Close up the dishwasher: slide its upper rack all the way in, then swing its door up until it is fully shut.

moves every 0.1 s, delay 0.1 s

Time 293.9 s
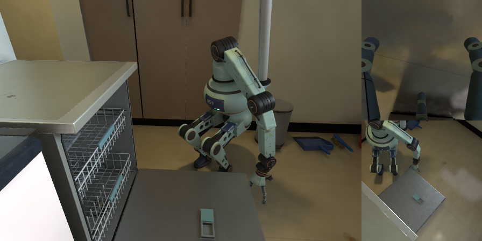C528 R609747491479598494477489403142t500418647i571541647m429541646e600602497

R504455497
R503447496500501501500
R501443495500501502500m497502499
R498443494500502503500m496502498
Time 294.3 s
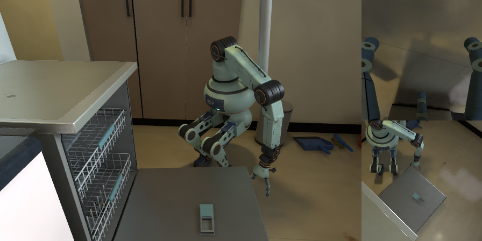C528 R611726490479598494476489404142t500418647i571541647m432540648e604578487

R496444492500502504500
R494444491499502505500m495502497
R491445491499503505500m495503497
R488444489499503506500m493503497
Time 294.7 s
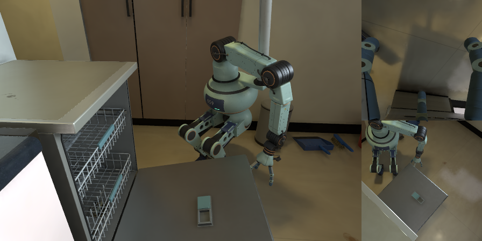C528 R610706487475596493475486404142t500418647i571541647m432539648e605560484

R486446488499503507500
R484447488499503507500m492504496
R481448487499504507500
R478449487500504508500m493505496
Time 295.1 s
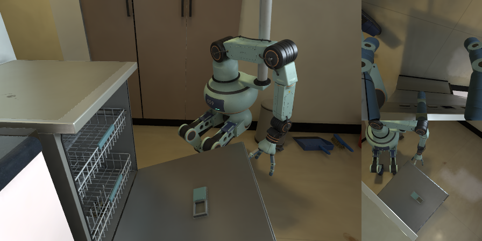C528 R603679481466594492472482406142t500418647i571541647m430539647e601534483

R475450487500503509500m493505496
R473452487499503509500m493505496
R471454487499504509500m493505496
R469455486499504509500
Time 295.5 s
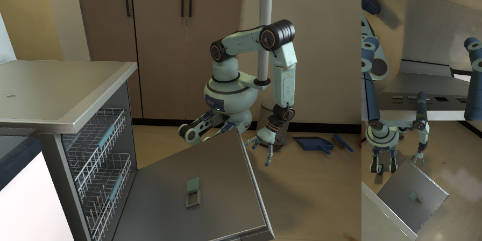C528 R592658475455589493469477408142t500418647i571541647m429540647e593517485

R466457487499503509500
R465459488499503509500
R463461488499503509500m494505496
R461462489500503509500
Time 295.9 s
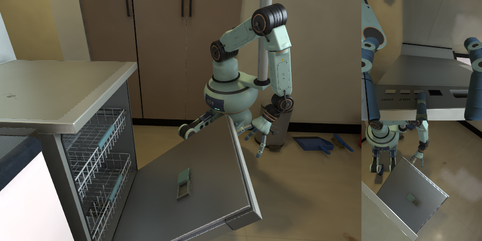C528 R577640470444583494468471410142t500418647i571541647m429540647e583505487

R460464490500503509500
R459466491500503510500m494505497
R457467492500502510500
R455469493499502509500
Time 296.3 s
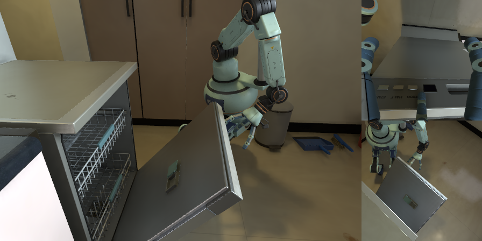C528 R561626466435576496468468411142t500418647i571541647m430540647e574498490

R453470494499502508500m492506496
R453472495500502508500
R453474496500501508500m491507495
R451475497500501508500
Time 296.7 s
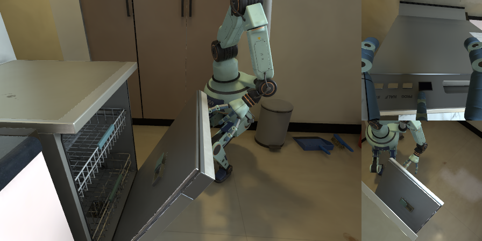C528 R541613464426568498469463413142t500418647i571541647m430540647e563491494

R449476499500501508500
R450479501500500507500
R449480502500500507500
R448482503500500506500
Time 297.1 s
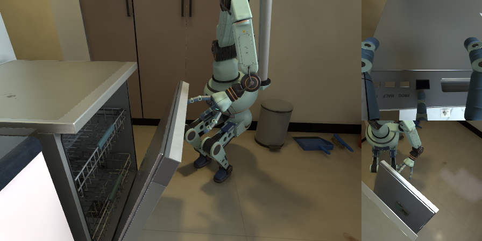C528 R519602463419559499472460413142t500418647i571541647m429541646e552487499

R447483503500500505500
R447485504500500505500
R447487504500500505500
R447489503500500504500m494503497
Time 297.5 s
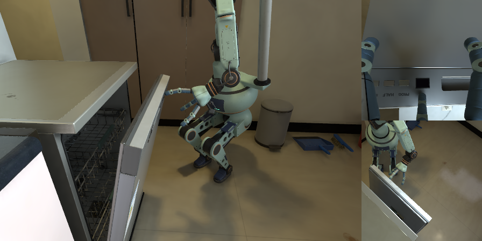C528 R493594465414552499475458413142t500418647i571541647m428544645e539484505

R449490503500500503500m495502498
R453492503500499502500m496501498
R463495503m498500499
R472497503m499500499
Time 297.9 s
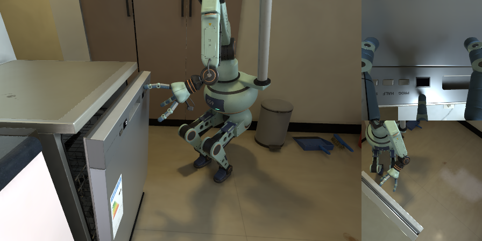C528 R471590466412548499477457413142t500418647i571541647m425544644e531483509

R477498502m500499500
R479498501m502498501
R481499501500500501500m504497502
R483499501
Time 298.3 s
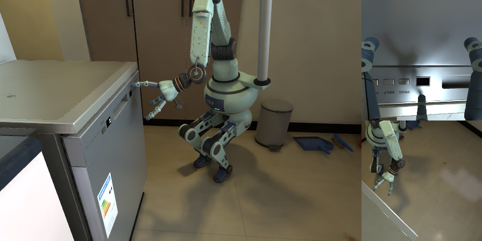C528 R462589467412548499478457413142t500418647i571541647m425544644e528484510

R485501501m503498502
hold
hold
hold
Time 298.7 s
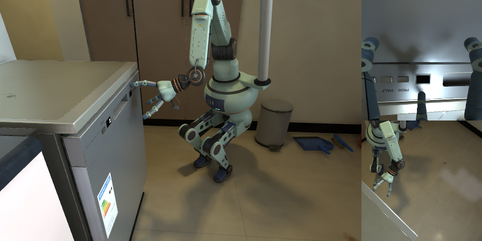C528 R460588467409542498481455413142t500418647i571541647m431540647e527485509

R504503500m498502500
R522503499
R541501498
R551500497
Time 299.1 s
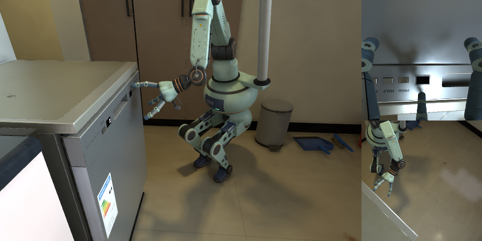C528 R464589467411545499479456413142t500418647i571541647m429541647e529484509

R552500496m501499500
R550500496
R543500497
R533500498
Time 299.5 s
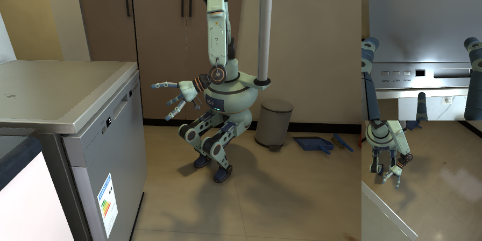C528 R486589465412547499478456413142t500418647i571541647m430541647e538482507

R518500499
hold
hold
hold
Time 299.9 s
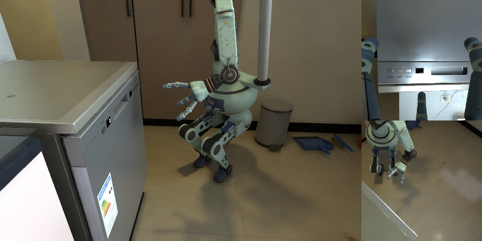C528 R495589465412547499478457413142t500418647i571541647m430541647e542482506

hold
hold
hold
hold
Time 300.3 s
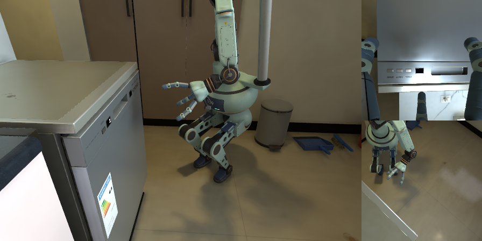C528 R495589465412547499478457413142t500418647i571541647m430541647e542482506

hold
hold
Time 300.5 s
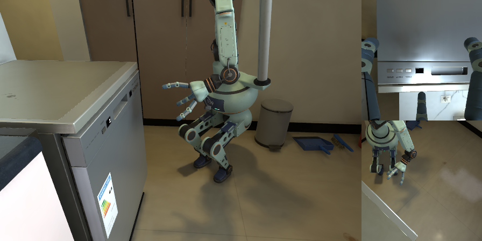C528 R495589465412547499478457413142t500418647i571541647m430541647e542482506

hold
hold
hold
hold
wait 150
done
